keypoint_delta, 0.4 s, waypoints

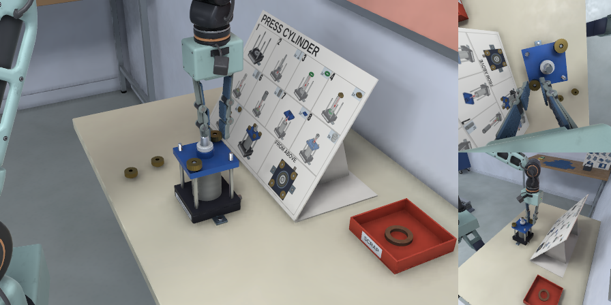R -34 533 924, 0 100 0, -89 0 -45, 27. Base. Camera 1474, -1 54 84, 100 1 0

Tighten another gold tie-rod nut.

R500499500513500507486500493 B500500500
